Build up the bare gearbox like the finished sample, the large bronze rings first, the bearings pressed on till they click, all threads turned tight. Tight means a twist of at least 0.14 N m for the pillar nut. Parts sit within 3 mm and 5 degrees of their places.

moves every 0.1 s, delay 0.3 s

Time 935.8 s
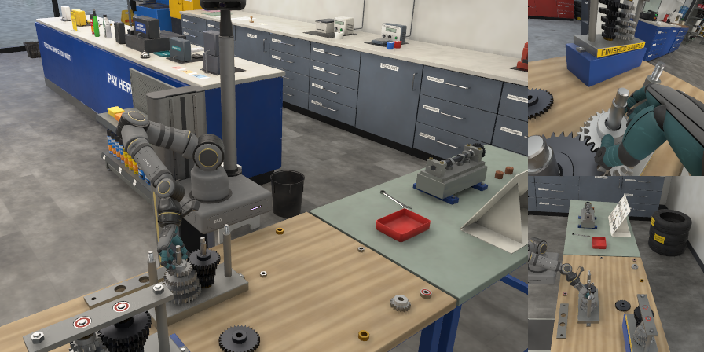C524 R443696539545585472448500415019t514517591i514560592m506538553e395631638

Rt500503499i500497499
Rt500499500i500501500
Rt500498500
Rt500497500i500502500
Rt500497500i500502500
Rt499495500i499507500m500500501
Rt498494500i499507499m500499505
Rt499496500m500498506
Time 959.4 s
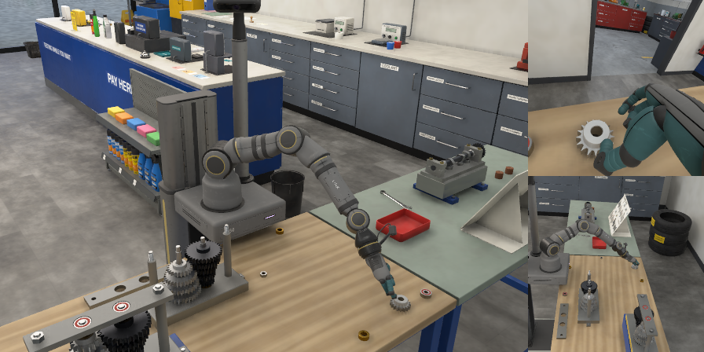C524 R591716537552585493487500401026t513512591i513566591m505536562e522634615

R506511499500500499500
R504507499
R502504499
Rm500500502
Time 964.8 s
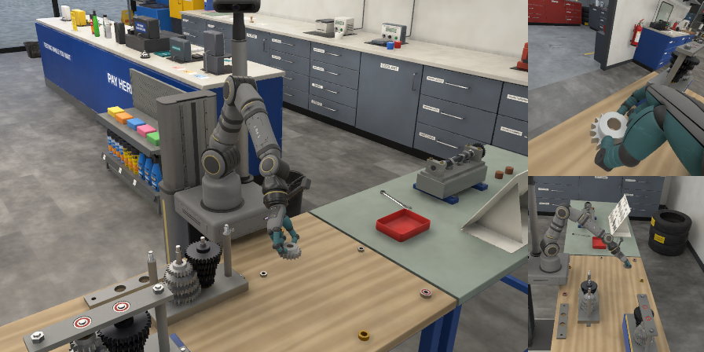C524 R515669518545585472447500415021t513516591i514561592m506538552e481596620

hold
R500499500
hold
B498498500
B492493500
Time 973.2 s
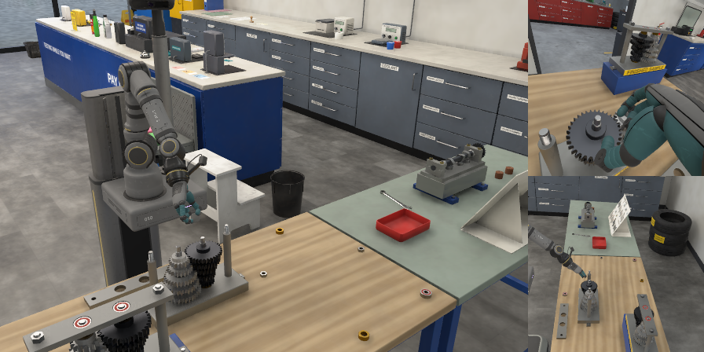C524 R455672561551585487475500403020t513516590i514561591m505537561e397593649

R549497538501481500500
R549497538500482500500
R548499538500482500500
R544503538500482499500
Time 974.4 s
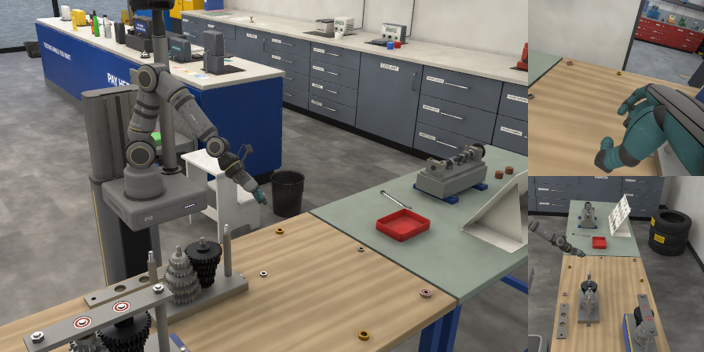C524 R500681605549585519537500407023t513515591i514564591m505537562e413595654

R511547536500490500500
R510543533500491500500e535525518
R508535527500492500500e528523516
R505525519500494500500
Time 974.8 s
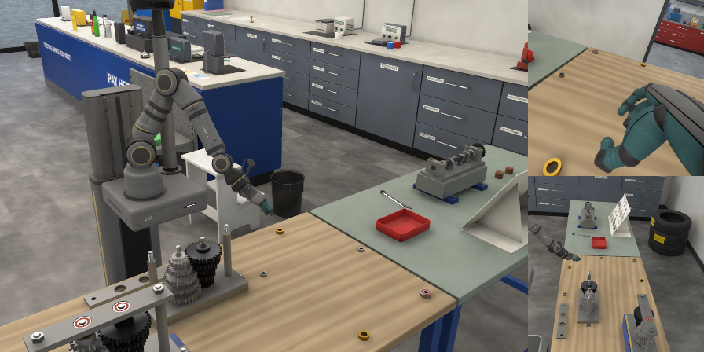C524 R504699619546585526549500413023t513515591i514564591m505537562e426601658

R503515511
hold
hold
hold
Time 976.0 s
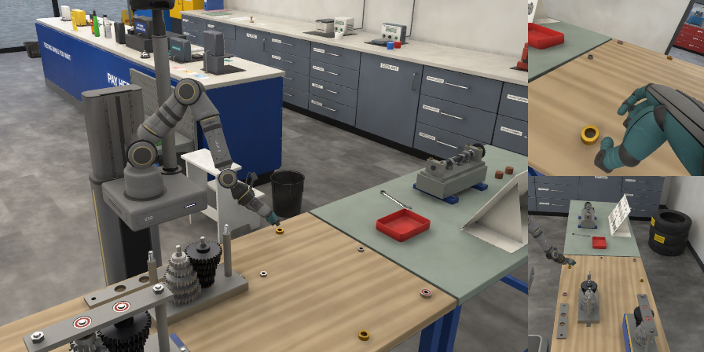C524 R507714631543585531558500419023t513515591i514564591m505537562e438610665

R504507502500499499500
R507513504
R510518506
R511521507501500500500
R511521507
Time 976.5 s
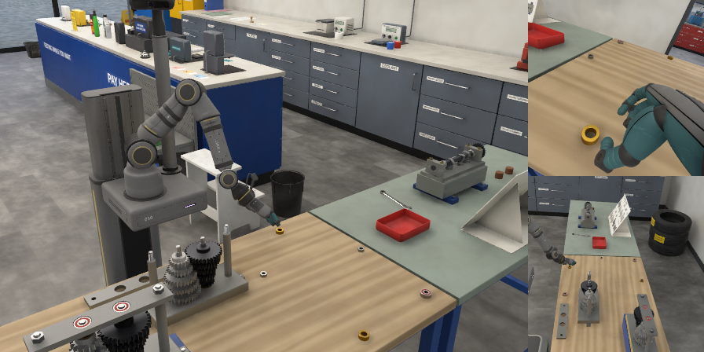C524 R508715632543585531559500419023t513515591i514564591m505537562e439611665

R509518505
R507514504
R504509503
R503506502
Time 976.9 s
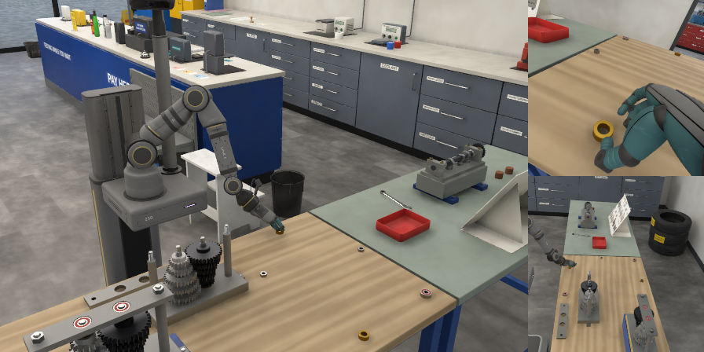C524 R512722634543585531559500419023t513515591i514564591m505537562e445617667

hold
hold
hold
Rt501503499i500498500
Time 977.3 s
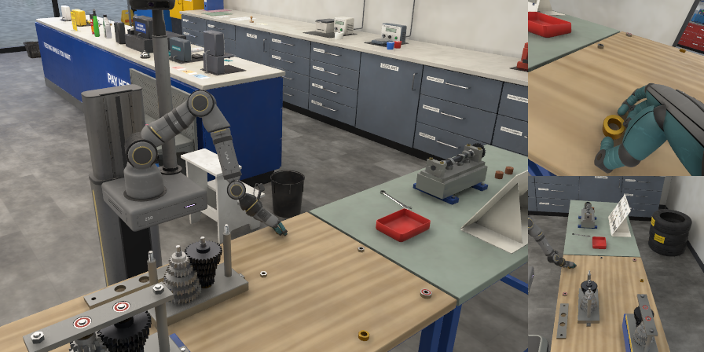C524 R514726636543585532559500419023t513515591i514564591m505537562e447621668

Rt501506499i500495500
hold
Ri500495500
Ri500495500
hold
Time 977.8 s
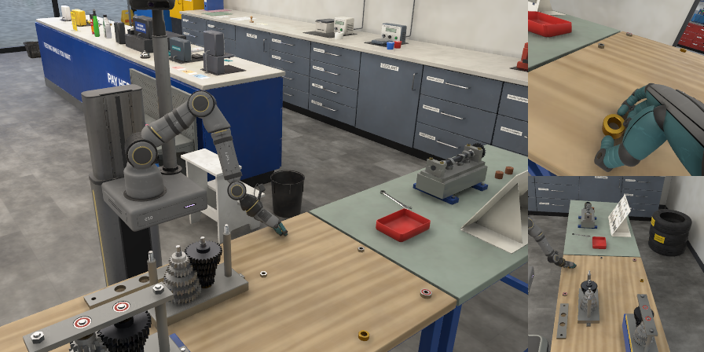C524 R514727636543585532559500419020t514517590i514563591m505537562e447621668

Rt499497500i500499500
Rt500500499i501498499m500500499
Rt500503499i501496498m500500497
Rt501505499i501495498
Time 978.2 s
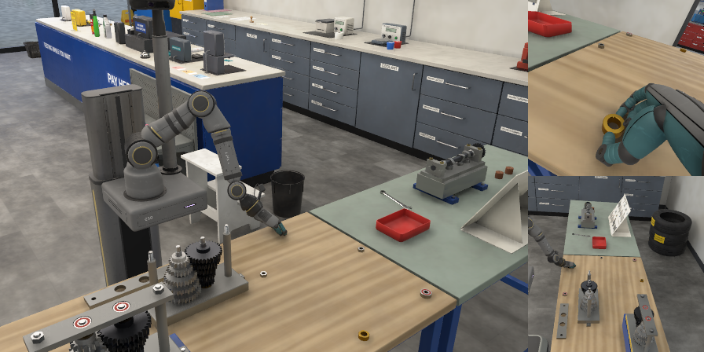C524 R514727636543585532559500419014t514520590i514557591m505537562e447621668

Rt501506499i501494498m500500497
R499497499t500506499m500500497
R499493498i501493498
R499485496500501500500t500507498m500500497
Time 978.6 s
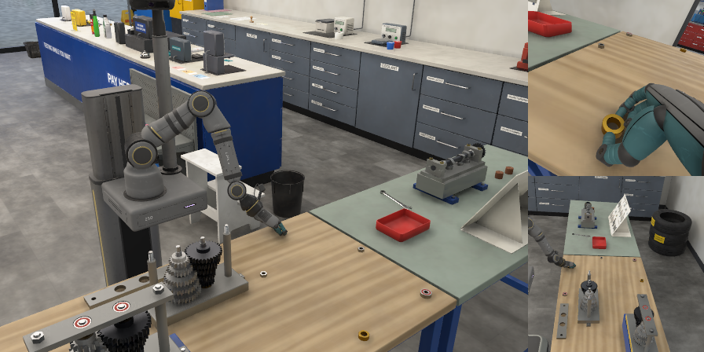C524 R514727636543585532559500419014t514520590i515556591m505537559e447622668

R499475493500502500500e487483499
R498462488500504500500m500500498
R497452483500505500500m500500498
R496444478500506500500
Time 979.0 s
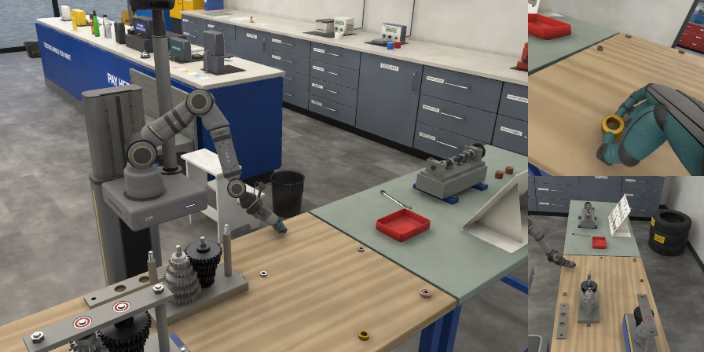C524 R514724635543585531559500419013t514521591i515556591m505537556e446620668

R496440476500507500500
R496439475500507500500t500507497m500501498
R496439475500507500500
R496438474500507500500
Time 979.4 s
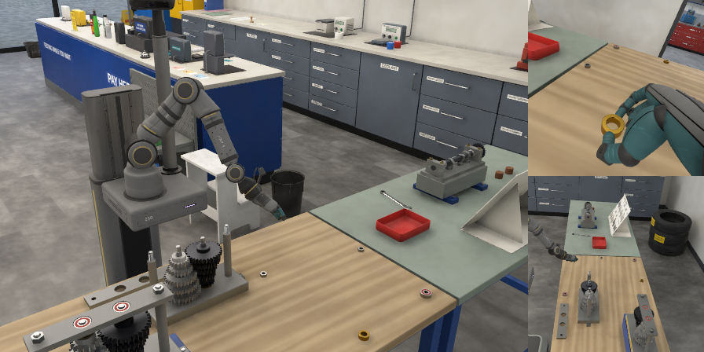C524 R514706629545585528553500415013t514521591i515556591m505537554e437609665

R496438475500507500500
R496438475500507500500
R496439475500508500500
R496438475500508500500
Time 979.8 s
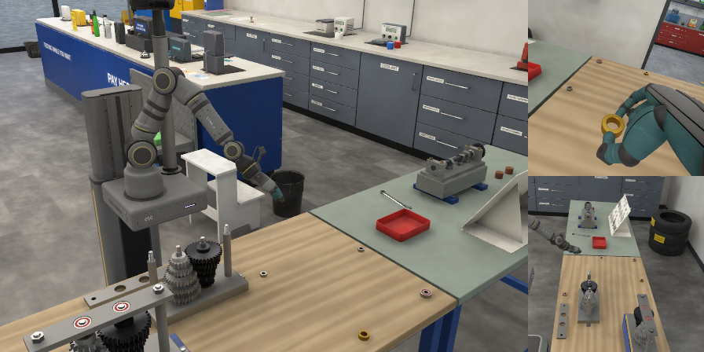C524 R512684620548585524545500411013t514521591i515556591m505538552e422599659

R496439475500508500500
R495440474500508500500
R494445474500508500500
R488458472500510500500
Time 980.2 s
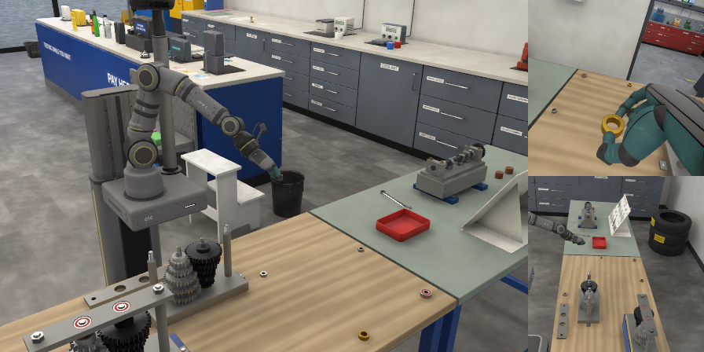C524 R511662611550585519537500407013t514521591i515556591m505538552e411594656

R481475469500512500500
R472497464500515500500
R466513462500517500500
R461524460500518500500
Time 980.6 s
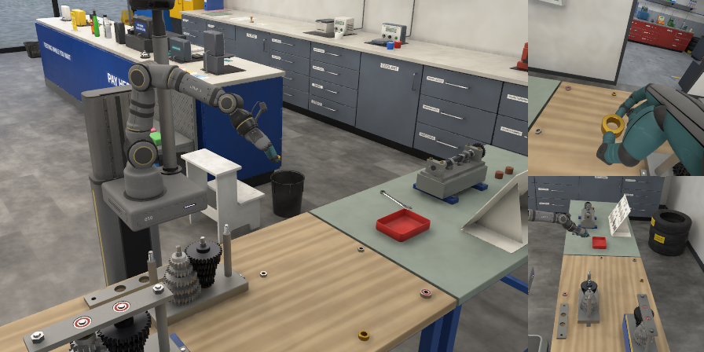C524 R508644602551585514526500403013t514521591i515556591m505538552e405593653

R459529459500519500500
R458531459500519500500
R459531460500519500500
R459531460500520500500
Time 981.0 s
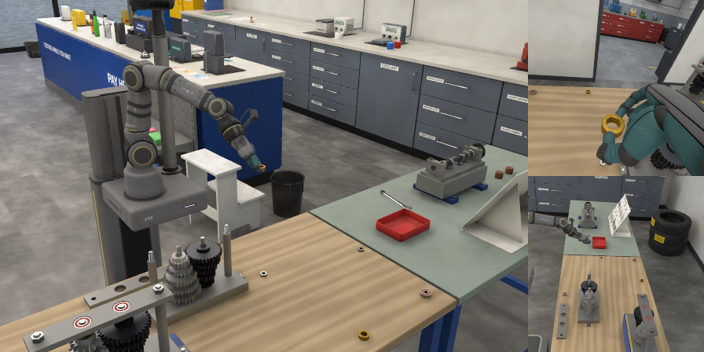C524 R496648587553585503505500400013t514521591i515556591m505538552e402593651

R459530459500520501500
R459531459500520501500
R459530459500519500500
R460529461500519500500
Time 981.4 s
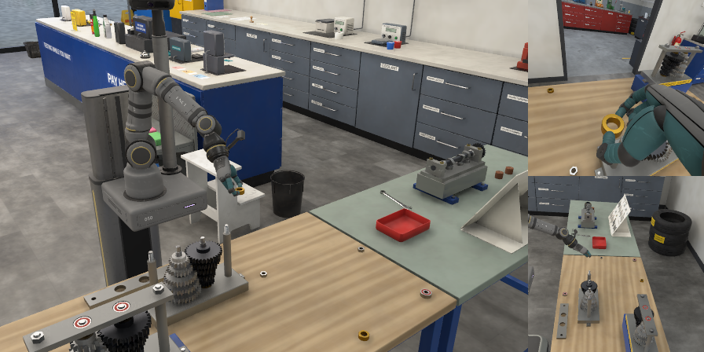C524 R481660573553584490481500402013t514521591i515556591m505538552e403593651

R463527463500517500500
R470522470500514501500
R477516477500511500500
R487509487
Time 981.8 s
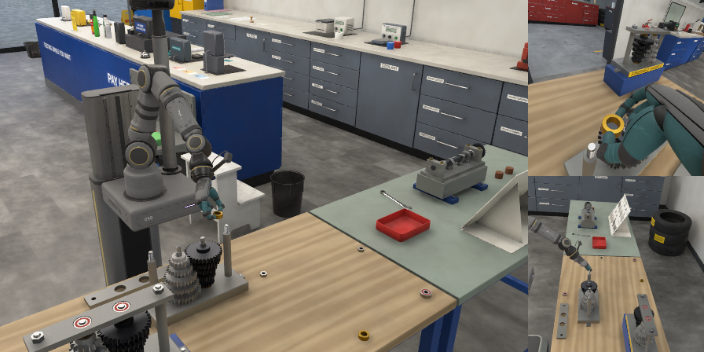C524 R466671558549585478458501409013t514521591i515556591m505538552e412595650

R494504494500503500500
hold
hold
hold
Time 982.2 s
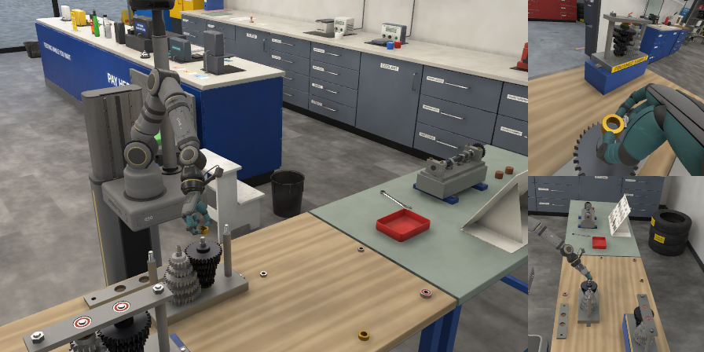C524 R459676550546585473448501415013t514521591i515556591m505538552e420598648

R500499500
R500500500
R499502500
R499506500
R498510501
R498513501
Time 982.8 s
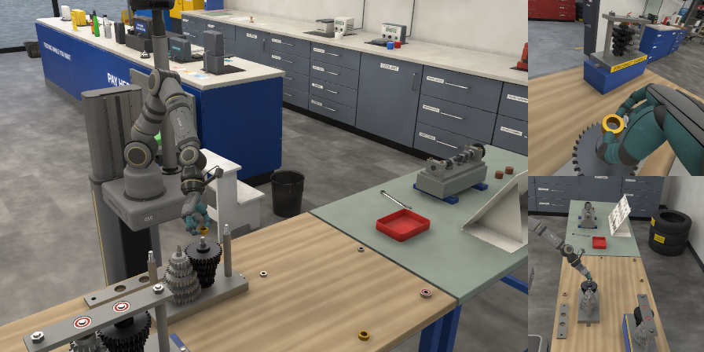C524 R459676550546585472447501415013t514521591i515556591m505538552e421598648

R498514500
R499514500
R499514500
R500513500
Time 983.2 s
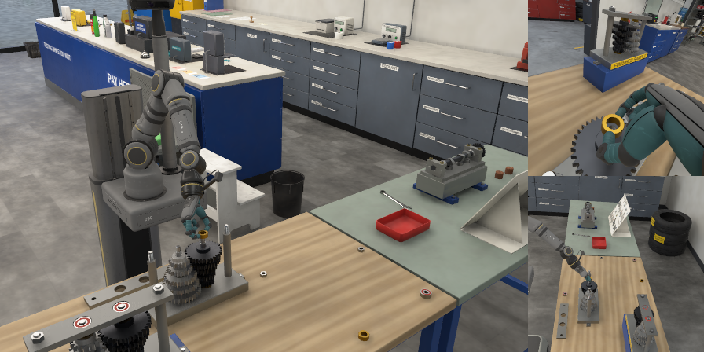C524 R458680551545585472447501415013t514521591i515556591m505538552e423600648

R500512499
R500511500
R500508500
R500505500
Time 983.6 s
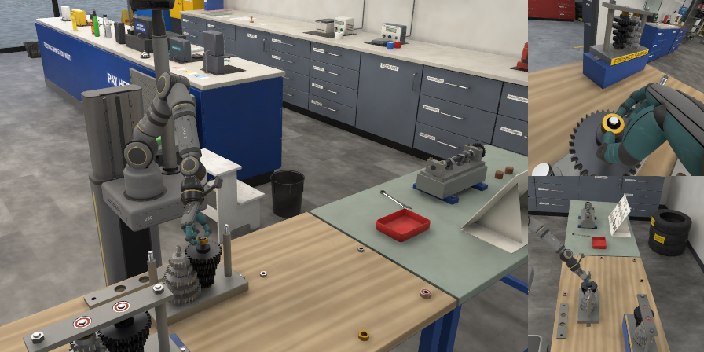C524 R458685551546585472447501415013t514521591i515557591m505538552e428602648

hold
hold
hold
Rt500503499i501496499
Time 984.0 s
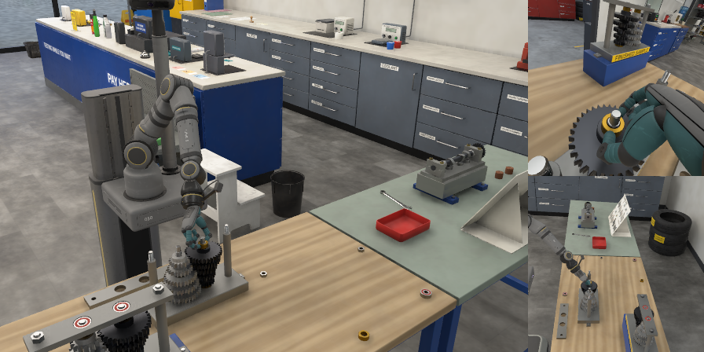C524 R458687551546585472447501415013t514522590i515557591m505538552e430604648

Rt500500501i500499500
Rt500499500i500501500
Rt500498500i500502500
Rt500497500i500502500
Rt499497500i499503500
Rt499495500i499506500m500499504
Rt499495500i498507500m500498506
Ri499507500m500498506
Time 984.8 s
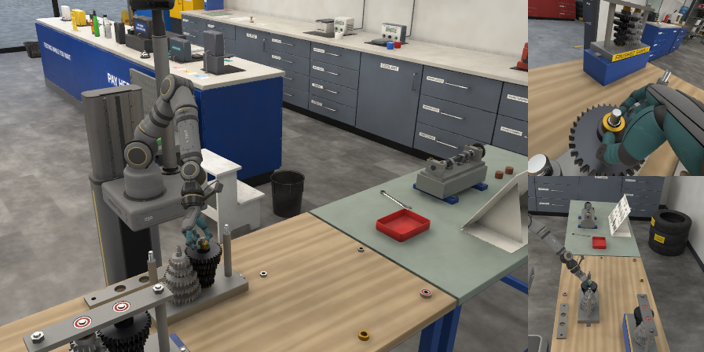C524 R458688551546585472447501415016t514520591i515559591m505538552e431604648

Rt500499500i499503500m500500505
R499498500i500499500m500501504
R497495501m500501503
R495489502m500500502
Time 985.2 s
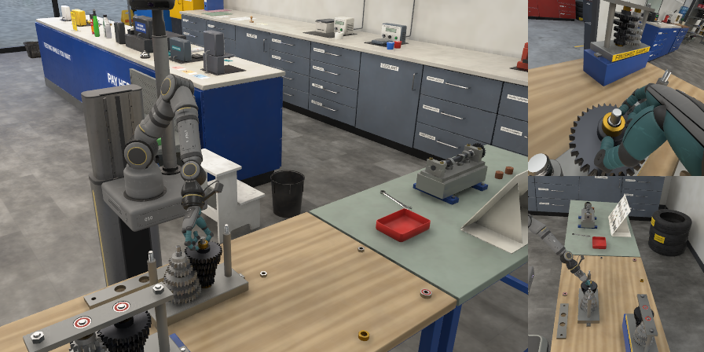C524 R458688551545585472447501415024t513514591i513565591m505536557e431604648

R494483502500499500500
R500481497500497500500m500500501
R510484489500495500500
R523491478500494500500
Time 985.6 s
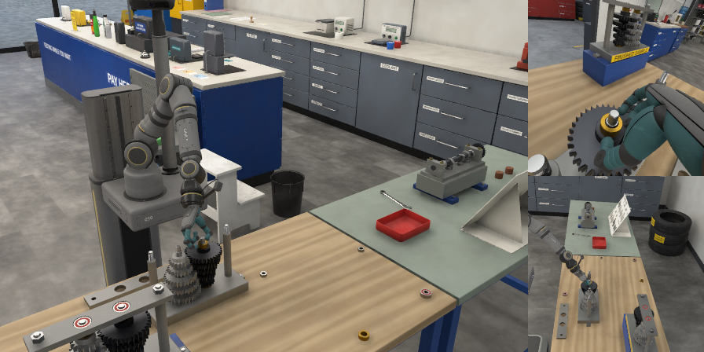C524 R458686551545585472447501415024t514515591i513565591m505537561e429603649

R535501469500492500500
R543511463500491500500
R546519461500490499500
R545522463500490499500
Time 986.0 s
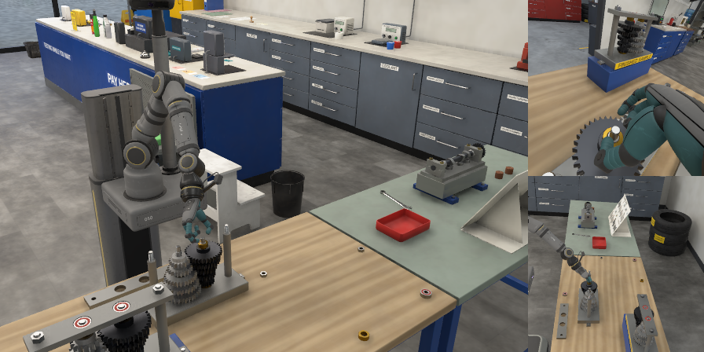C524 R460681548547585475452500412023t513515591i513565591m505537562e424600645

R541522466500491499500
R533519472500493499500
R524515479499495499500
R515509488499496499500
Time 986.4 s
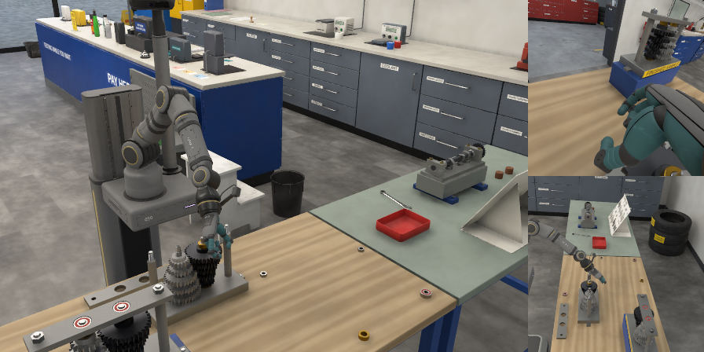C524 R477686535549585480462500408023t513515591i513565591m505537562e430609630

R507504494
hold
R499500500500500500500
R499500500
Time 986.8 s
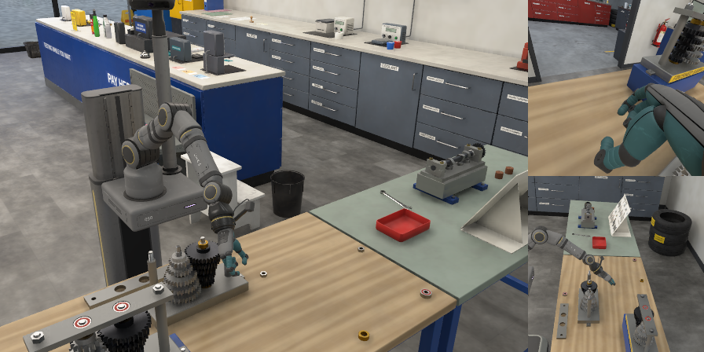C524 R487692527551585484469500405023t513515591i513565591m505537562e432618620

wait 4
R500500500
hold
hold
R499500500 B502502500
B508507500
B518514500
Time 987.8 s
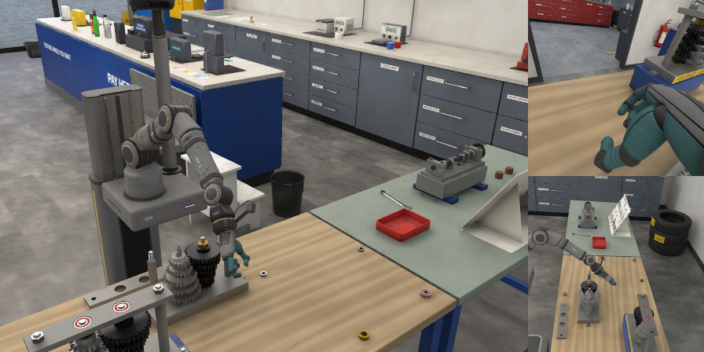C524 R487692527551585484470500405023t513515591i513565591m505537562e432618620

B528522500
B536529500
B542534500
B547538500
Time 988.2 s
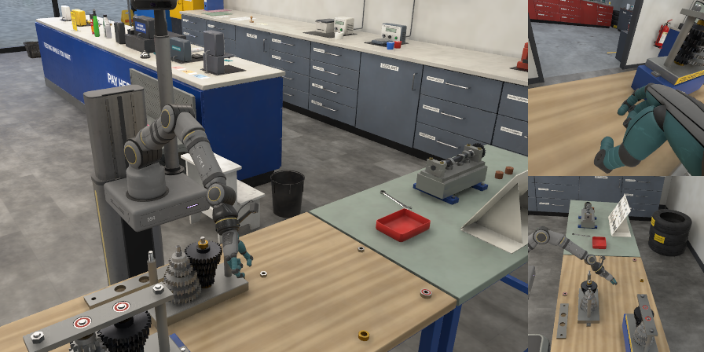C524 R491692526551584484470500405023t513515591i513565591m505537562e437618619

B551540500
B553542500
B552542501
B549540501
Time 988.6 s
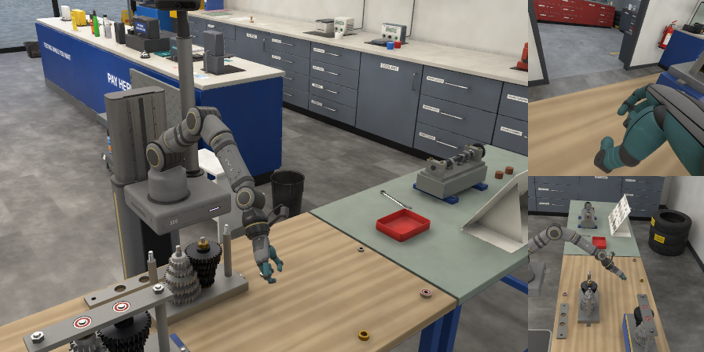C524 R512692520551585484470500405023t513515591i513565591m505537562e458618613

B544535500
B538530500
B531525500
B523518500
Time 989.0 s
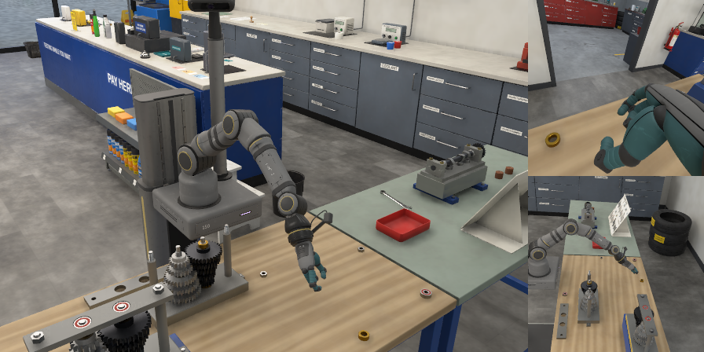C524 R540692513551585484470500405023t513515591i513565591m505537562e485618606

B513510500
hold
hold
hold
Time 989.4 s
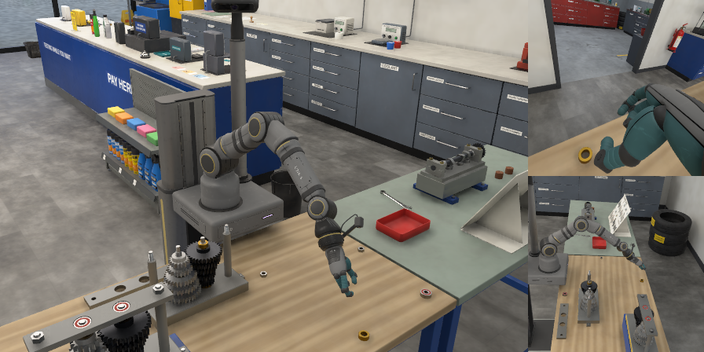C524 R557692508551585484470500405023t513515591i513565591m505537562e502618601

hold
hold
hold
R499505500
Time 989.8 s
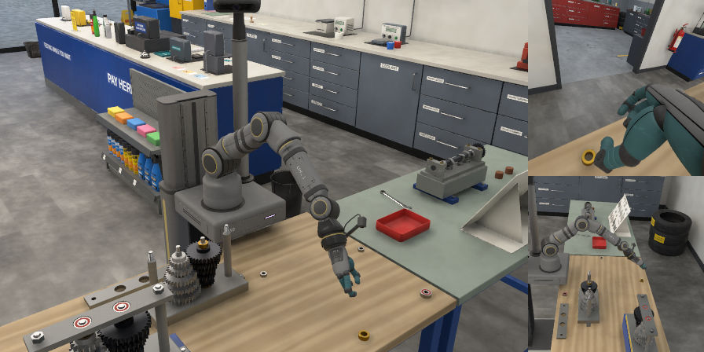C524 R558692508551585484470500405023t513515591i513565591m505537562e503618601

R499513500
R498525499
R498535499
R497542499
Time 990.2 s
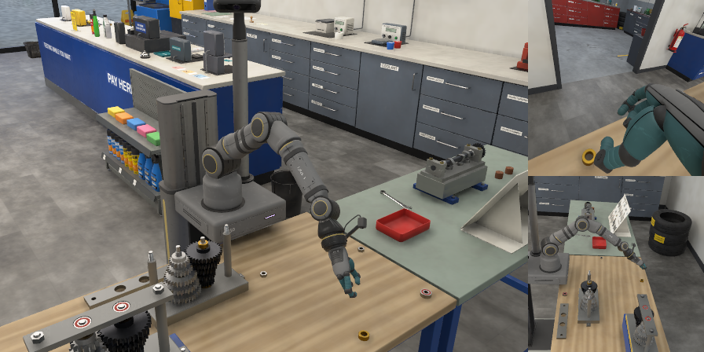C524 R558693508551585484470500405023t513515591i513565591m505537562e503619601

R497542499500501500500
R498534500
R498523500
R499512500
